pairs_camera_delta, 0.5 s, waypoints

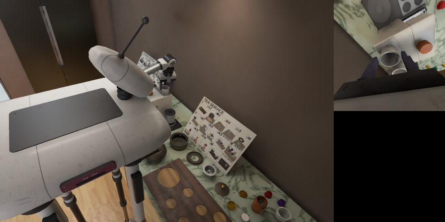R -7 -168 1330, -10 64 76, -95 16 -26, 64. Base. Camera 964, 4 -78 -62

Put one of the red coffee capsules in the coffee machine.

position x=+40 y=+22 z=-73 rotation rx=-0.2 ry=+0.3 rz=-0.4 | base forward=+0 left=+0 turn_left=+0.0
